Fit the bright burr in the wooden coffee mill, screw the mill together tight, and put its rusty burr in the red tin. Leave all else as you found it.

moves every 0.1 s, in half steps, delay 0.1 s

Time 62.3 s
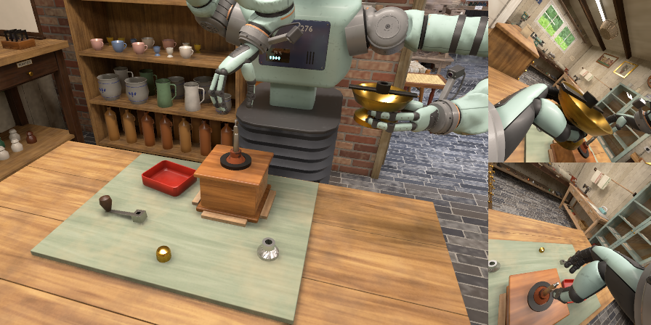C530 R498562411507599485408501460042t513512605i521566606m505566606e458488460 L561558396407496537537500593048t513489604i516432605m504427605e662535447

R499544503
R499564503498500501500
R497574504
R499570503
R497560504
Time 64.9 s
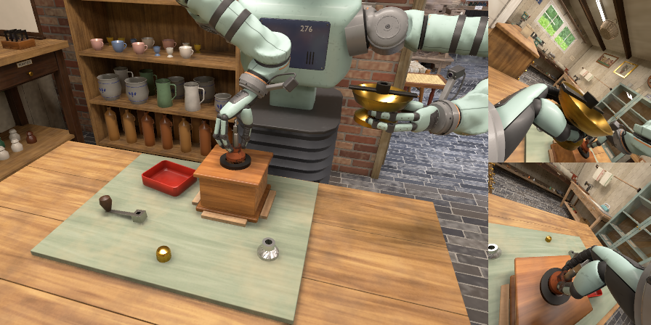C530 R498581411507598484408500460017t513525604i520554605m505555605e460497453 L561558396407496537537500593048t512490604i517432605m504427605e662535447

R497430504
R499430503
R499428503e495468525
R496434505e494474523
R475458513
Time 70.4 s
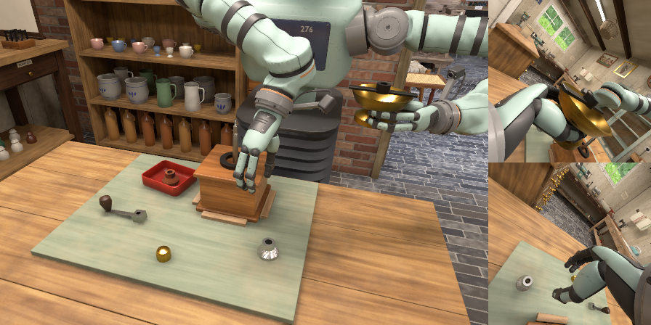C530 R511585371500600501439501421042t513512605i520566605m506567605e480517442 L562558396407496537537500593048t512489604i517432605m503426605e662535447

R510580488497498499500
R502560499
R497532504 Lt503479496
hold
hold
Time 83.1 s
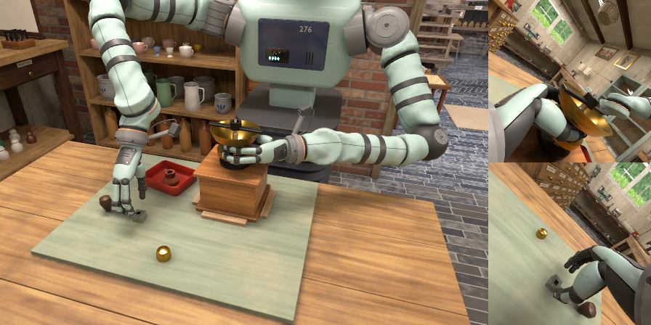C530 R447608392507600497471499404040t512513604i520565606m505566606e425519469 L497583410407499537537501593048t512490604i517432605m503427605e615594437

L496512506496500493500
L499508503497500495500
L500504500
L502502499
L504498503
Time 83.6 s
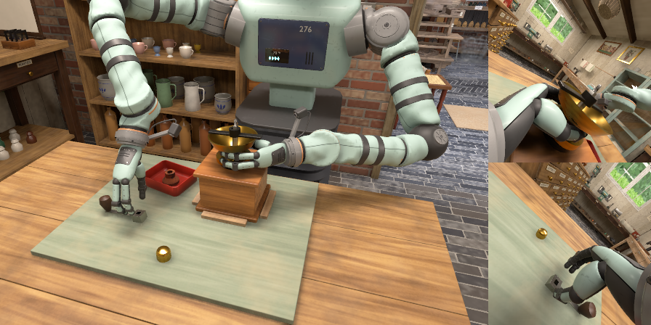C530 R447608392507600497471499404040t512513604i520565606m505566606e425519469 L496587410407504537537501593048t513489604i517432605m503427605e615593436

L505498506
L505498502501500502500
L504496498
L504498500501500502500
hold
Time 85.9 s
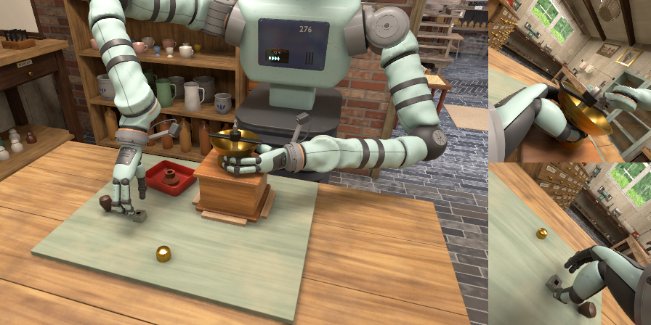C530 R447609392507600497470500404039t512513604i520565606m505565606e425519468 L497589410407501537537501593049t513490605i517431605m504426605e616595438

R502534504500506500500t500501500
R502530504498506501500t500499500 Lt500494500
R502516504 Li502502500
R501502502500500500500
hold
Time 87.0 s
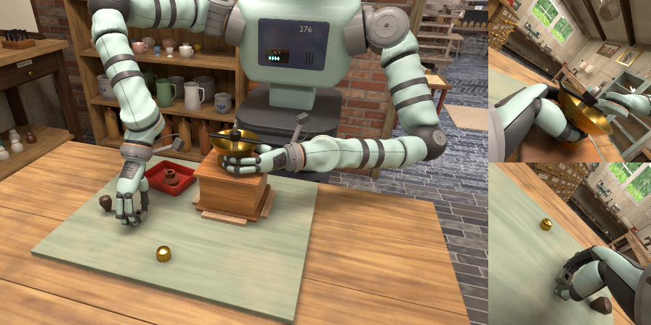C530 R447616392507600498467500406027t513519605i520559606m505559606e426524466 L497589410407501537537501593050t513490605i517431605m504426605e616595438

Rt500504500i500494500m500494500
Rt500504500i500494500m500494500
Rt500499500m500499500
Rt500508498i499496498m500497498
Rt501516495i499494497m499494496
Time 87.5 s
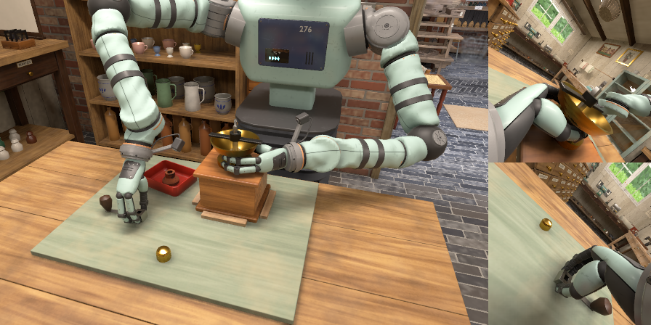C530 R447616392507600498467500406020t513520605i520552606m506553606e426524466 L497589410407501537537501593050t513490605i517431605m504426605e616595438

R502494504t502522493i499492497m499491496
R502482504
R502466504i498490497
R506452504t502519494m500490496
R514440506501500502500
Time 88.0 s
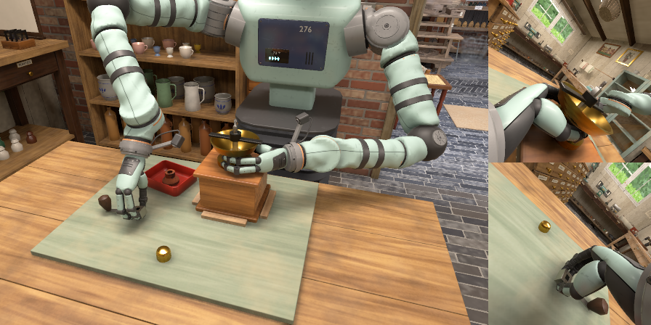C530 R447612392507600498467500406017t513523604i520552605m505553605e425520468 L497589410407501537537501593050t513490605i517431605m504426605e616595438

R536430513502500504500
R555426519501500506500
R564426524502498508500
R566428525504498507500
R569428525504498507500
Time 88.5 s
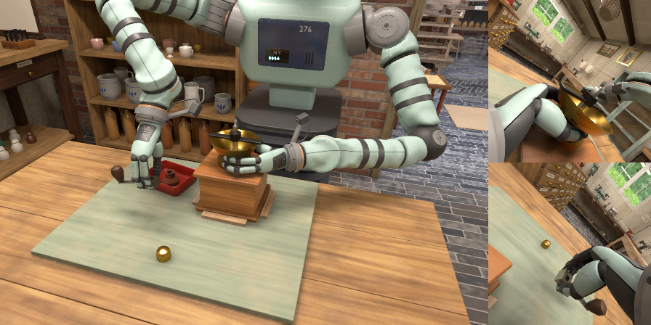C530 R459593397502600499467499405017t513523604i519552605m506553605e430506469 L497589410407501537537501593050t513490605i517431605m504426605e615595438

R569428525504498507500
R569426525504498507500e543442496
R569426525504498507500
R569426525504498507500
R566428525504498507500
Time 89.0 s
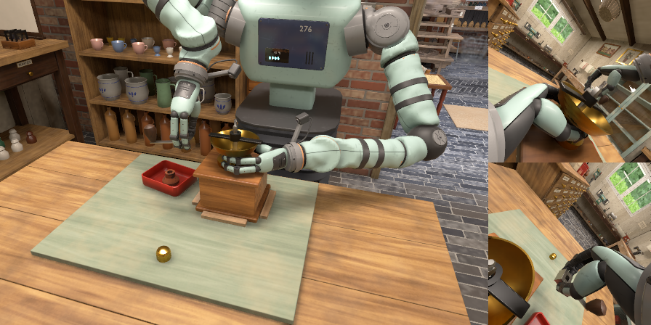C530 R478574403495600501469500405017t513523604i519552605m506553605e441490469 L497589410407501537537501593050t513490605i517431605m504426605e615595438

R566428525504498507500
R566432525502498508500
R564452524502498508500
R557478523503498505500
R534510514 L501496502
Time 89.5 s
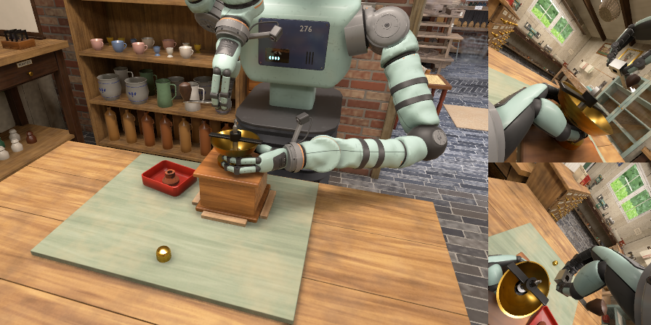C530 R495558410488599503471500404017t513523604i519552605m506553605e454480469 L497589410407501537537501593050t513490605i517431605m504426605e615595438

R512532505
R498524501
R496506502
R500498504
hold
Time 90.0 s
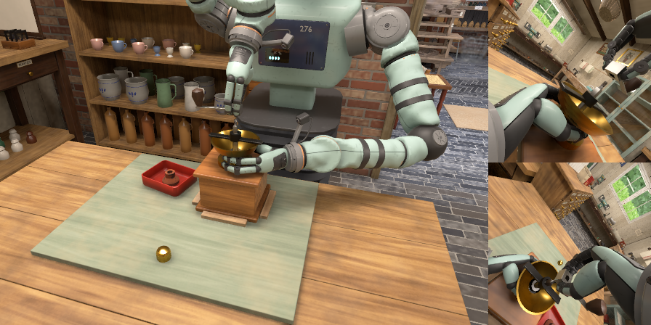C530 R498563410488599504471500404017t513523604i519552605m506553605e455482466 L497589410407501537537501593050t513490605i517431605m504426605e616594438

R501498502501500502500
R500502500501500506500
R499506503501502511500
R499506503
R501506502
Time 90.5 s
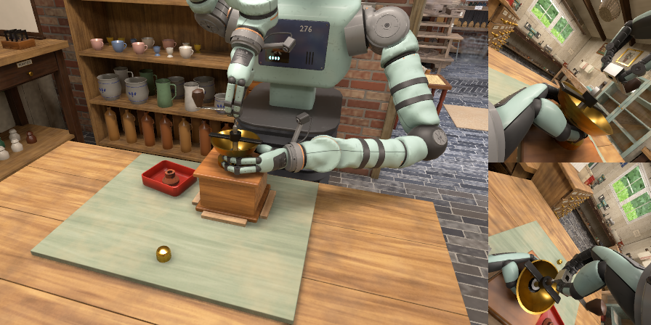C530 R498565410483598505470499405017t513523604i519552605m506553605e458482465 L497589410407501537537501593050t513490605i517431605m504426605e616594438

R501506502
R499504503
R499502503
R499502503
R501502502
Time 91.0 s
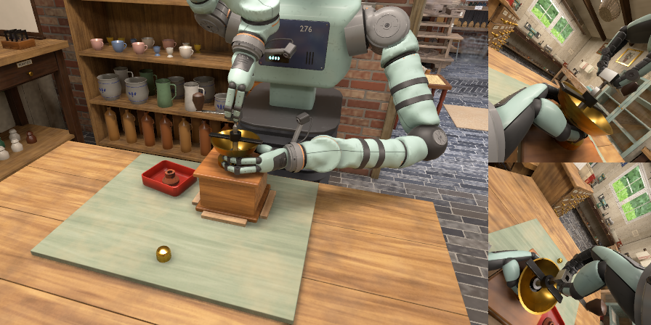C530 R498567410483598505470499405017t513523604i519552605m506553605e459483464 L497589410407501537537501593050t513490605i517431605m504426605e616594438

R502502504
hold
R499496503
hold
hold
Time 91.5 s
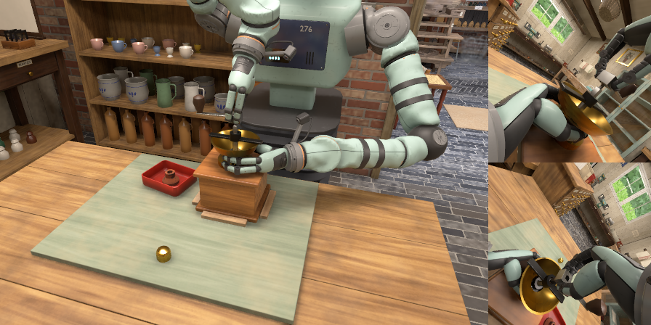C530 R498568410483598505470499405017t513523604i519552605m506553605e459483464 L497589410407501537537501593050t513490605i517431605m504426605e616594438

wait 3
R499496503
hold
hold
R499502503
R499506503
R499506503500498500500
R499506503
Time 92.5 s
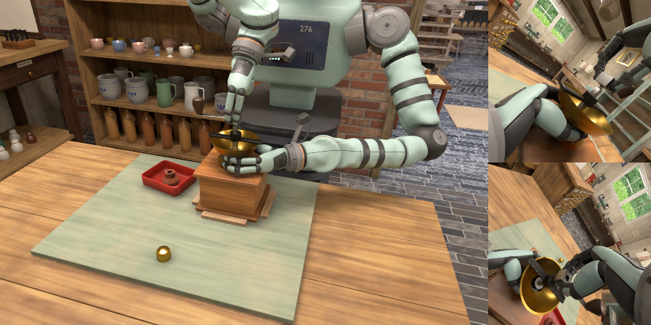C530 R498569410483598505471499404017t513523604i519552605m506553605e458484463 L497589410407501537537501593050t513490605i517431605m504426605e616594438

R499504503
R501502502
hold
R500498504
hold
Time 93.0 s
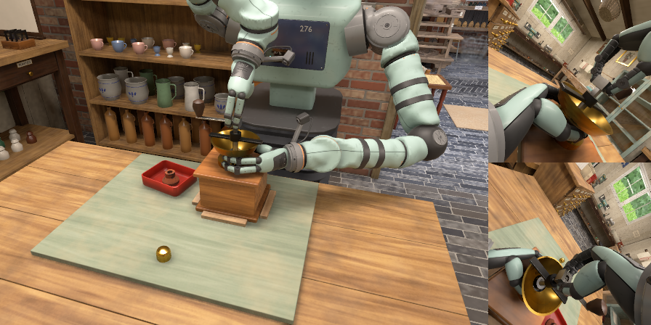C530 R498570410483598505471499404017t513523604i519552605m506553605e459484462 L497589410407501537537501593050t513490605i517431605m504426605e616594438

R500498504
R499500503
hold
R499498503
R499500503
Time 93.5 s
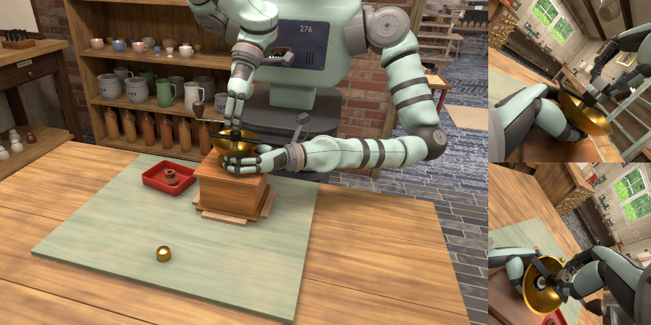C530 R498571410483598505471499404017t513523604i519552605m506553605e459485462 L497589410407501537537501593050t513490605i517431605m504426605e616594438

hold
hold
hold
R501498502
R501502502
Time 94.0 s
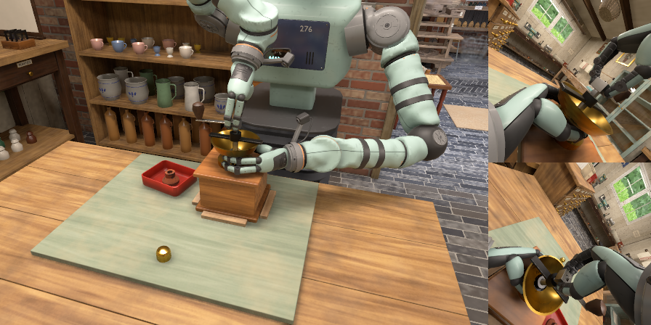C530 R498571410483598505471499404017t513523604i519552605m506553605e459485462 L497589410407501537537501593050t513490605i517431605m504426605e616594438

R500506504
R500508504
R499506503
R499504503
hold
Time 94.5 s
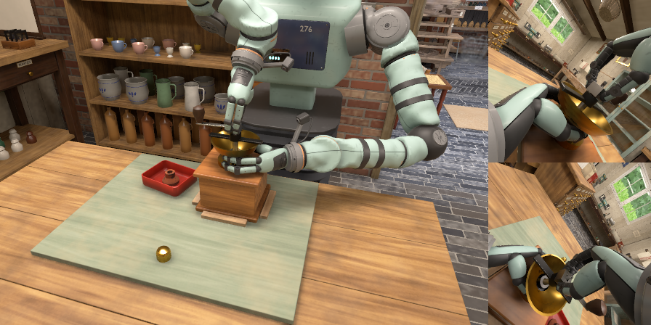C530 R498574410483598504471499404017t513523604i519552605m506553605e459486461 L497589410407501537537501593050t513490605i517431605m504426605e616594438

hold
hold
R499498503500498500500t501510498i500495499m499495498
R501498502500496500500t499500500i500499500m500499500
Rt500499500i500501500m500501500
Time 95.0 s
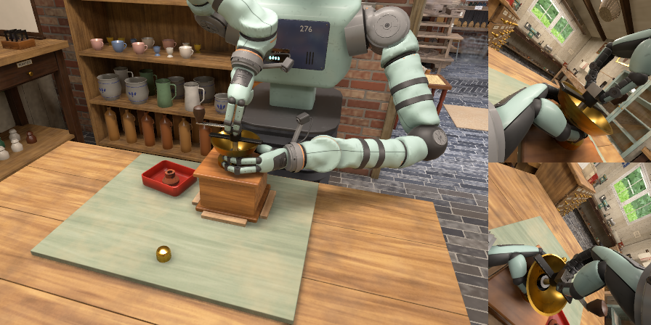C530 R498574410483598504472499404018t513522605i520553606m505553606e459486461 L497589410407501537537501593050t513490605i517431605m504426605e616594438

R499494503t500499500i499502500m500502500
R499474503t500499500i500502500m500502500
R498452501t500498500i500503500m500503500
R491446491t500492500i500509500m500509500
R482462478499500498500i500510500m500510500
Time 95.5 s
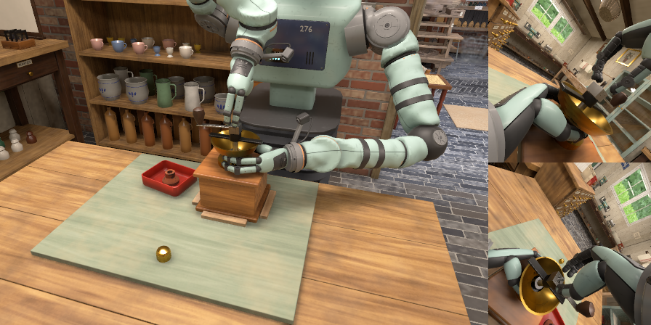C530 R497566409483598504473500404027t513518605i519558606m505558606e457483465 L497589410407501537537501593050t513490605i517431605m504426605e616594438

R467504456499500494500t500495500
R454548440498500492500
R448568432496500493500
R447572431496500493500
R448570432496502493500
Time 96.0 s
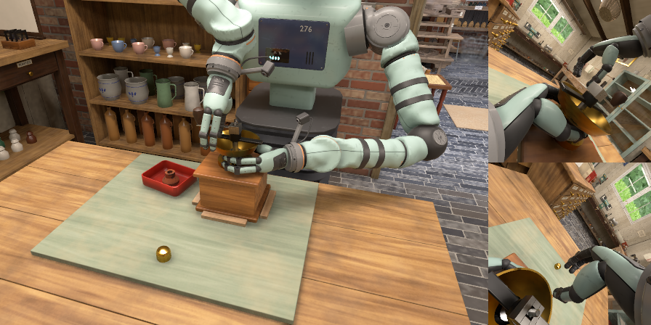C530 R487576395489599504473500404040t512513605i519565606m505565606e451491461 L497589410407501537537501593050t513491605i517431605m504426605e616594438

R448570432496502493500
R448572432495500491500
R448572432495500491500
R449568434496500493500
R454562440495500494500
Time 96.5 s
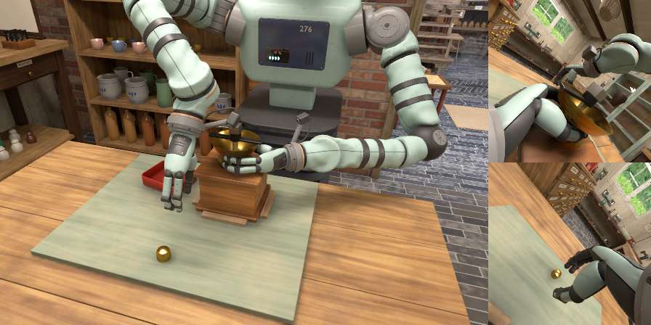C530 R472596375496600502471501404040t512513605i519565606m505565606e447511453 L497589410407501537537501593050t513491605i517431605m504426605e616595438

R465548453495500496500
R475534468496500497500
R487516484
R496504497
hold
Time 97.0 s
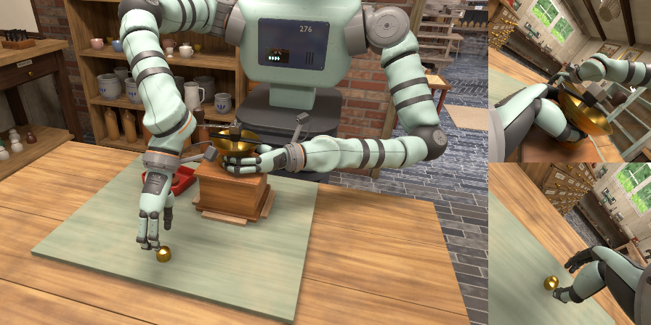C530 R465606365499600500472500404040t512513605i519565606m505565606e447526449 L497589410407501537537501593050t513491605i517431605m504426605e616595438

hold
R501510502499500498500t500501500i501499500m500499500
R501524502
R501530502t500501500
R501530502
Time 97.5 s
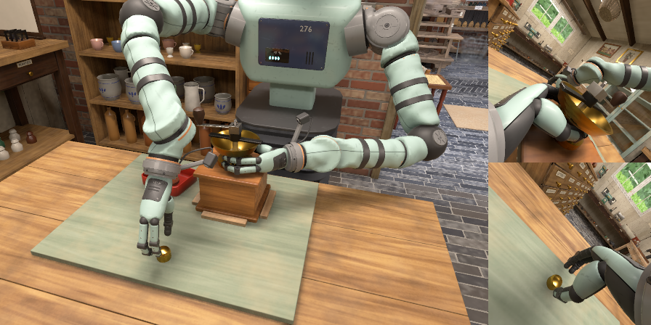C530 R465611365500600500472500404038t512514605i520565606m505565606e448529448 L497589410407501537537501593050t513491605i517431605m504426605e616595438

R502528504
R502524504
hold
R499500503
hold
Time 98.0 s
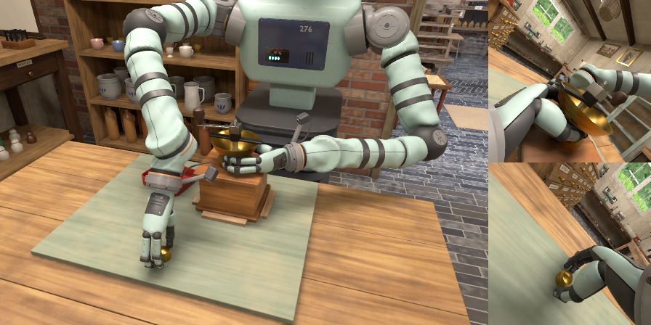C530 R465616365500600500472500404038t512514605i520564606m505564606e449533448 L497589410407501537537501593050t513491605i517431605m504426605e616595438

hold
R502496504t500503500i500496500m500496500
Rt500509500i500490500m500491500
Rt500507500i500493500m500493500
Rt500506499i499497499m500497499
Rt501510498i499495499m500495498
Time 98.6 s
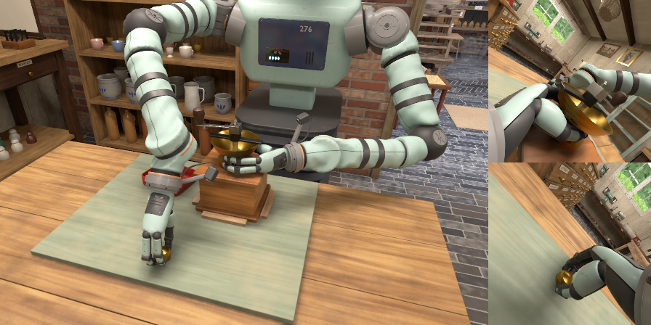C530 R465616365500600500472500404024t513521605i520557606m505557606e449533448 L497589410407501537537501593050t513491605i517431605m504426605e616595438

Rt501513497i499493498m500494498
R500494504t501511497m500494498
R500480504500502500500t501511497i499493498
R503462505
R507446510500496500500
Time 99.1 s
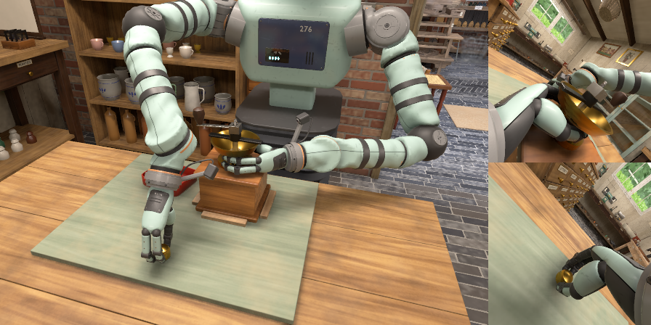C530 R465613365500600500471500404020t513523604i520556605m505555605e448531448 L497589410407501537537501593050t513491605i517431605m504426605e616595438

R513434520500492500500
R527428540500484500500
R541424558500476500500
R546422569502472499500
R549422569502470499500
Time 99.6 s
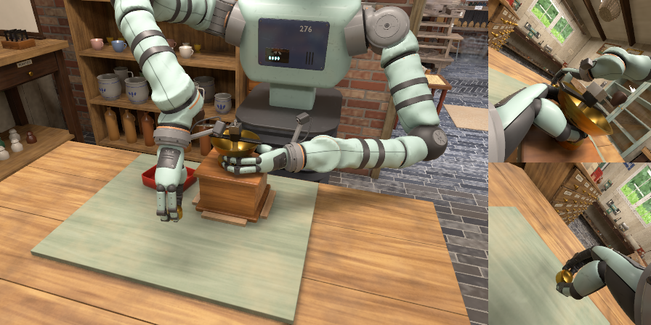C530 R473594377500600499488499401020t513523604i520556605m505555605e441513455 L497589410407501537537501593050t513491605i517431605m504426605e616595438

R549422569502470499500
R549422569502470499500
R552422570502470499500
R552422570502470499500e494444541
R549422569502470499500e496450540
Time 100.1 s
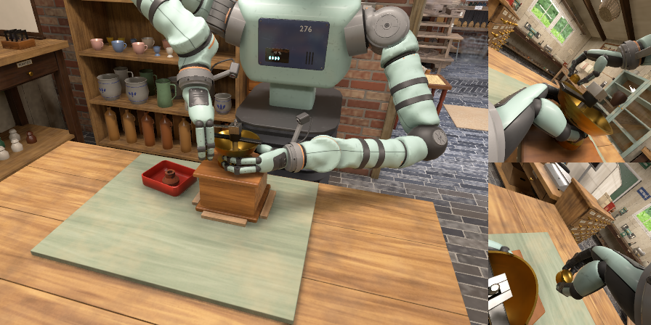C530 R487573395500600499516499401020t513523604i520556605m505555605e437497467 L497589410407501537537501593050t513491605i517431605m504426605e616595438

R548426568500470500500
R547436566500470500500
R544452560502474499500
R529492539502484499500
R510526515
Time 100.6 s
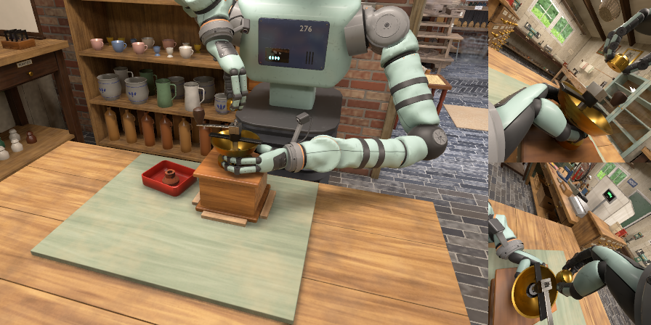C530 R498561410500600499538499408020t513523604i520556605m505555605e435490476 L497589410407501537537501593050t513491605i517431605m504426605e616594438

R502524504502498499500
R501508502
hold
hold
R500500504
R498506505501500502500
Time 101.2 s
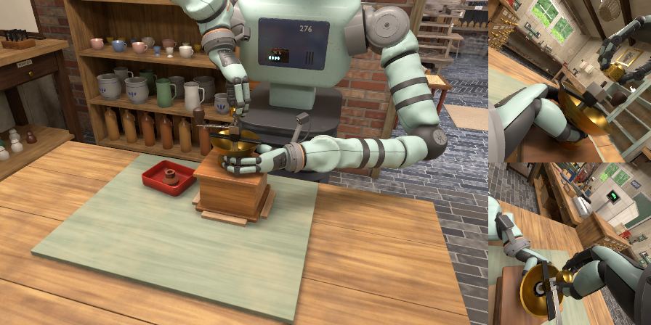C530 R498564411501600500539500408020t513523604i520556605m505555605e434491474 L497589410407501537537501593050t513491605i517431605m504426605e616594438

R498508505
R500506504 Lt499494499
R501504502
R501504502
hold
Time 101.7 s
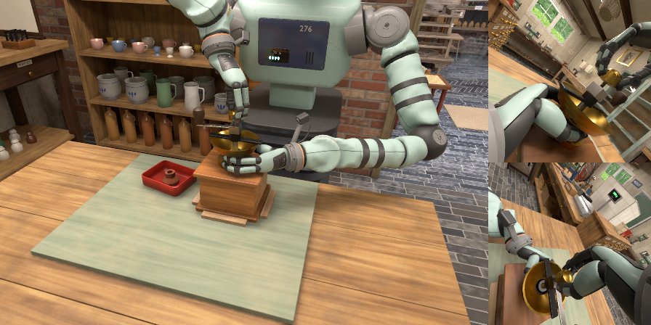C530 R498567411500600501539501408020t513523604i520556605m505555605e435492473 L497589410407501537537501593050t513491604i517431605m504426605e616594438

hold
hold
R502500504
R501504502
R501504502
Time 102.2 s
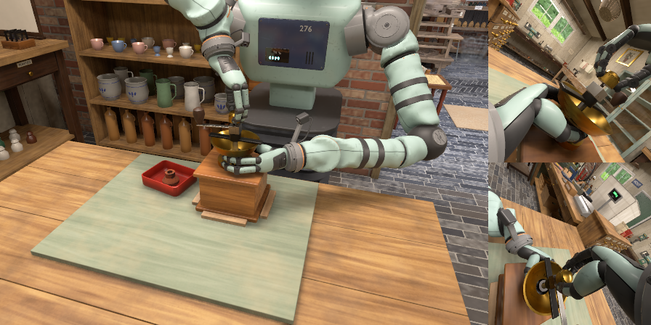C530 R498568411500600500539500408020t513523604i520556605m505555605e434493473 L497589410407501537537501593050t513491604i517431605m504426605e615594438

R502502504500504500500
R500500504498528501500t500510497
R500498504498558501500
R500498504500584500500e554476470
R500498504500602500500
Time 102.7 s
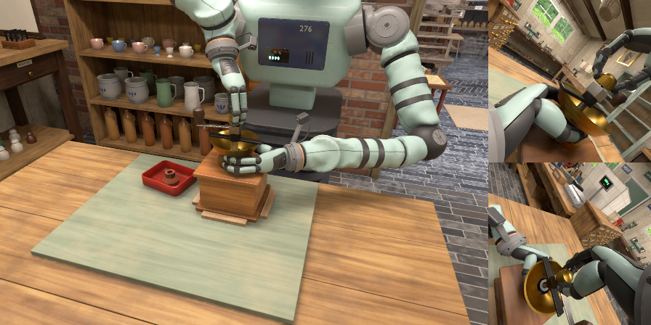C530 R498569411500600500510500401019t512524604i520556605m506556605e441490469 L497589410407501537537501593050t513491604i517431605m504426605e616595438

R500498504500610500500
R500498504500612500500
R500498504499612503500
R500498504501610502500
R500498504501610502500
